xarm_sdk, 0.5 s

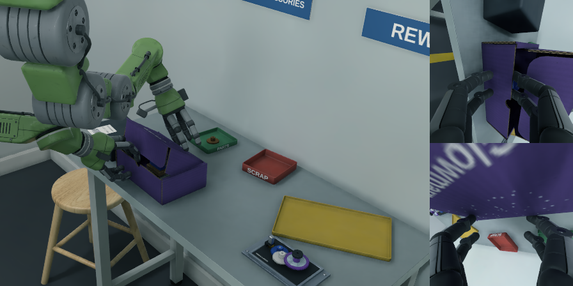R 548 24 901, 18 -47 -86, 39 84 -38, 87, tips 19 -52 147, 18 52 146, -18 51 146, -18 -51 147. L 395 82 858, 79 0 -61, 61 0 79, 29, tips 19 23 147, 18 -22 147, -18 -22 147, -18 22 146. Base. Camera -231 -930 1581, 59 64 -48, 75 -66 5
right.set_servo_cartesian([547.8, 24.3, 901.4, -156.4, 19.7, 163.2])
right.set_gripper_position(589)
right.move_thumb(18.8, -51.7, 146.9)
right.move_index(18.4, 51.7, 146.4)
right.move_middle(-18.4, 50.7, 146.3)
right.move_ring(-18.4, -50.6, 146.8)
left.set_servo_cartesian([394.7, 82.4, 858.1, 127.8, 0.0, 89.9])
left.set_gripper_position(196)
left.move_thumb(18.6, 23.0, 146.9)
left.move_index(18.4, -22.0, 146.6)
left.move_middle(-18.4, -22.2, 146.6)
left.move_ring(-18.4, 21.7, 146.4)
base.move(0.0, 0.0, 0.0)

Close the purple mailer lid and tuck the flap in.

right.set_servo_cartesian([543.0, 27.9, 911.5, -171.4, 15.2, 163.9])
right.set_gripper_position(575)
right.move_thumb(18.7, -51.7, 147.3)
right.move_index(18.4, 50.3, 146.4)
right.move_middle(-18.4, 51.0, 146.3)
right.move_ring(-18.4, -51.0, 146.7)
left.set_servo_cartesian([394.5, 82.0, 857.5, 127.9, -0.1, 89.9])
left.set_gripper_position(183)
left.move_thumb(18.6, 20.9, 146.9)
left.move_index(18.4, -22.1, 146.7)
left.move_middle(-18.4, -23.0, 146.9)
left.move_ring(-18.4, 22.7, 147.4)
